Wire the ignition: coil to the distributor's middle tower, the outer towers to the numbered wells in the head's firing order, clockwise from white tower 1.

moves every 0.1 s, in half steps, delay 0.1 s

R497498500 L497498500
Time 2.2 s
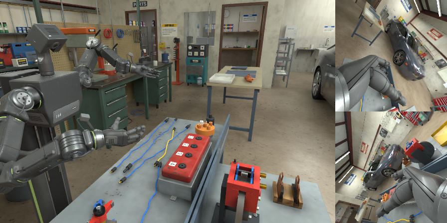C520 R465574422536489593591525468081t513490603i518589604m503590605r489590602l476588586e359605392 L479552570584513448453472416080t513510603i518411604m503411605r489410602l476412586e378519619

R497494500 L497494500
R497482500e501484501 L497482500e503484500
R499464501e501466501 L499464501e503466500
R499446501e503448500 L499446501e500448500
R497432503e503440497 L496432501e496438496
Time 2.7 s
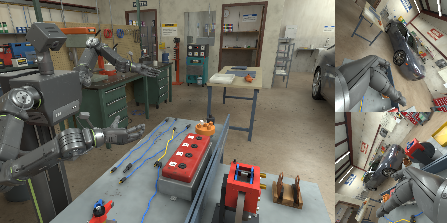C520 R465572422536489593591525468081t513490603i518589604m503590605r489590602l476588586e360603391 L480550570584513448453472416080t513510603i518411604m503411605r489410602l476412586e378517618

R497434500e503440497 L496434501e497440497
R497438500e501442499 L497438500e499442499
R497444500e501446501 L497444500e503446500
R499444501e501446501 L499444501e503446500
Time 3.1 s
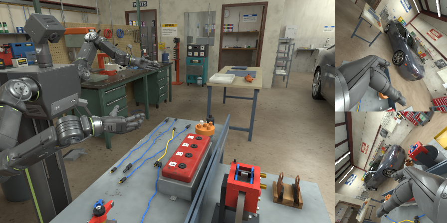C520 R465562422536489593591525468081t513490603i518589604m503590605r489590602l476588586e360594391 L479541570584513448453472416080t513510603i518411604m503411605r489410602l476412586e377507618

R499446501e501446501 L499446501e503446500
R497454500e500450503 L497454500e507452505
R497470500e498464504 L497470500e510466505
hold
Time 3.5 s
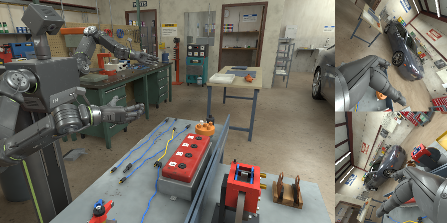C520 R465553422536489593591525468081t513490603i518589604m503590605r489590602l476588586e360585391 L480531570584513448453472416080t513510603i518411604m503411605r489410602l476412586e378498618

hold
hold
hold
hold
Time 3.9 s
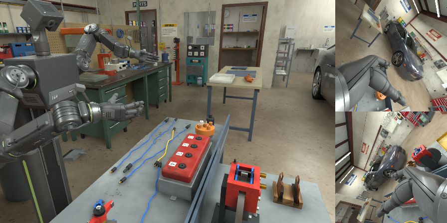C520 R465551422536489593591525468081t513490603i518589604m503590605r489590602l476588586e360583392 L480529570584513448453472416080t513510603i518411604m503411605r489410602l476412586e378496619

B501501500
B503507498
B506517496
B510528493
B513537491
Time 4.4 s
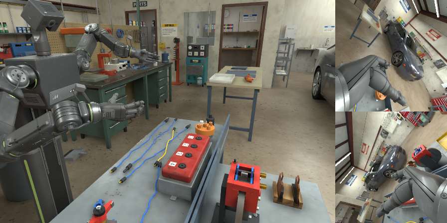C520 R466551422536489593591525467081t513490603i518589604m503590605r489590602l476588586e361582394 L480529570584513448452473416080t513510603i518411604m503411605r489410602l476412586e381496621

B517545488
B519552487
B522557485
B523561484
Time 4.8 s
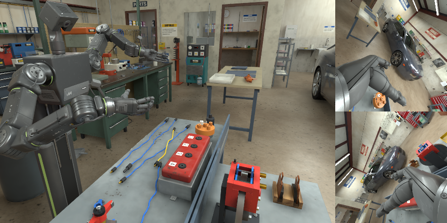C520 R475551436539489591590525464081t513490603i518589604m503590605r489590602l476588586e369582410 L495529583582513445449472418080t513510603i518411604m503411605r489410602l476412586e396496636

B524563484
B524564484
B523563484
B522560485
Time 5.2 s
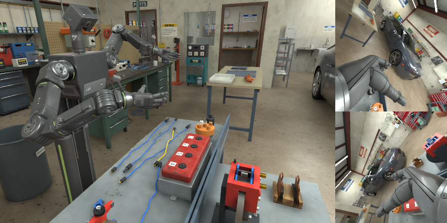C520 R487551451543489590588525461081t513490603i518589604m503590605r489590602l476588586e380582432 L513529597580513441446472420080t513510603i518411604m503411605r489410602l476412586e419496656

B520555486
R494498497 B518549487
B516542489
B513533492
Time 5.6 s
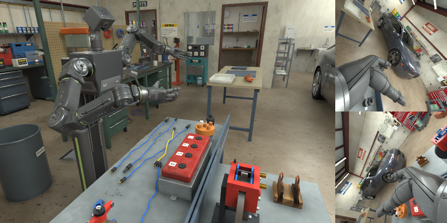C520 R501551468547490587586525456081t513490603i518589604m503590605r489590602l476588586e391582451 L534529613577513437442472423080t513510603i518411604m503411605r489410602l476412586e439496674

B509523494
B505514496
L490494495
hold
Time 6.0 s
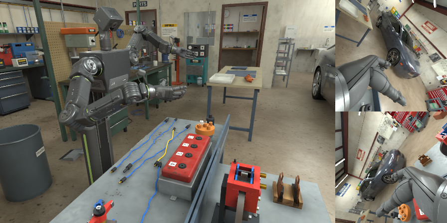C520 R507551474549490587586525455081t513490603i518589604m503590605r489590602l476588586e397582459 L543530619576513436441472424080t513510603i518411604m503411605r489410602l476412586e449496681

hold
hold
hold
hold
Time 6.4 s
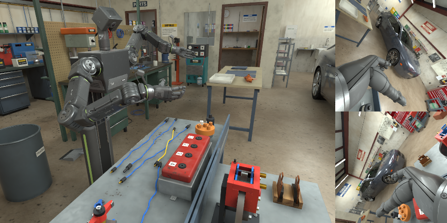C520 R506551474549489586586525455081t513490603i518589604m503590605r489590602l476588586e397582460 L542529618576513436441473424080t513510603i518411604m503411605r489410602l476412586e449496681

hold
hold
hold
hold
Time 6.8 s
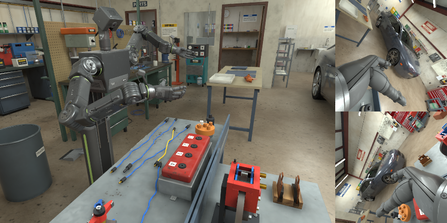C520 R507551474549489587586525455081t513490603i518589604m503590605r489590602l476588586e397582460 L543529619576513436441472424080t513510603i518411604m503411605r489410602l476412586e449496681

hold
hold
hold
Li499500500m500511500r500504501
Li497500500m500533492r500524499l501513505
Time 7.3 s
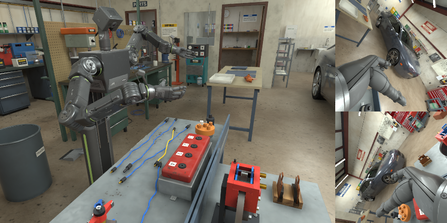C520 R506551474549489586586525455081t513490603i518589604m503590605r489590602l476588586e397582460 L543529618576513436441472424080t513510603i518411604m503411605r489410602l476412586e450496681

Li496500500m501547473r501550481l504539502
Li496500500m502538461r502548460l506552481
Lm502518468r502527457l504538461
Ll502514467
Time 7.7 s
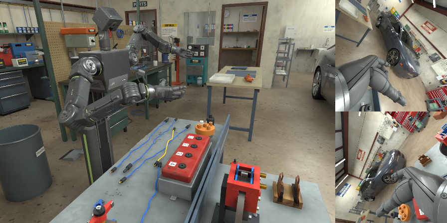C520 R506551474549489586586525455081t513490603i518589604m503590605r489590602l476588586e397582460 L542529618576513436441472424063t513510603i514411604m504459579r490460583l480453586e449496681

Lm500501494l500500483
Lm500500498l500499495
Lr500500499l501500497
Ri499500500m500489500r500496501
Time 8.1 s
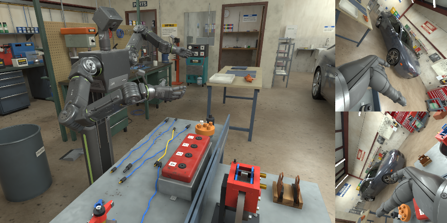C520 R506551474549489586586525455081t513490603i518589604m503590605r489590602l476588586e397582460 L542529618576513436441472424060t513511603i513411604m505464562r491467556l482467552e449496681

Ri497500500m500467492r500476499l501487505
Ri496500500m501453473r501450481l504461502
Ri496500500m502462461r502452459l506448481
Rm502482468r502473457l504462461
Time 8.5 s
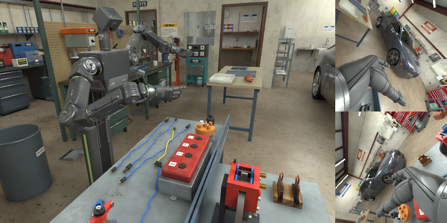C520 R506551474549489586586525455074t513490603i516589604m503565601r489572603l477579590e397582460 L542529618576513436441472424061t513511603i513411604m505463562r491467556l482467550e449496681

Rr501494474l502486467
Rm500499495l500500483
Rm500500498l500501495
Rr500500499l501500497 L497502500499500501500
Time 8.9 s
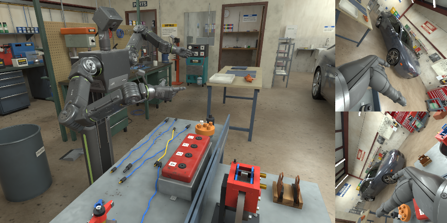C520 R506551474549489586586525455061t513489603i513589604m505537563r491534557l482533553e397582460 L542529618576513436441472424061t513511603i513411604m505463562r491467556l482467550e449496681

L496516493491504508500
L493546477476508522500
L485586454456516543500e536540516
L469622425430522566500e551562521
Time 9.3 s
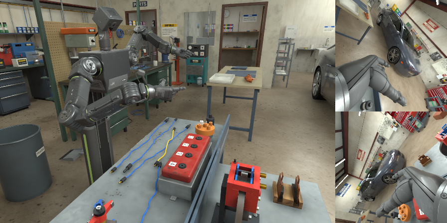C520 R506551474549489586586525455061t513489603i513589604m505537562r491534556l482533550e397582460 L542532617574513434441467427061t513511603i513411604m505463562r491467556l482467550e451497682

L447646394404528588500e563586524
L418648366378528606500e570614526
L394626345354526625500
L380586339334520641500
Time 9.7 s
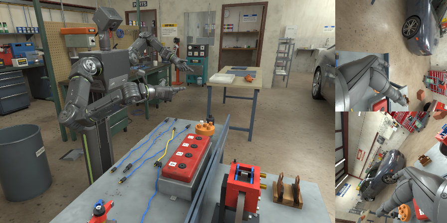C520 R506551474549489586586525454061t513489603i513589604m505537562r491534556l482533550e397582460 L535553601559507420459417462061t513511603i513411604m505463562r491467556l482467550e460510686

L385536350319508655500
L413494381309494664500
L454474423307478671500e511704479
L497484467311464676500e487714465
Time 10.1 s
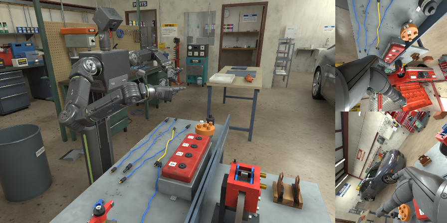C520 R506551474549489586586525454061t513489603i513589604m505537562r491534556l482533550e397582460 L518562577562476425535423554061t513511603i513411604m505463562r491467556l482467550e469538688

L531516507321450675500e462718453
L549564536338442670500e443698444
L547612549358438662500e429674437
L526646546383438650500e422646433
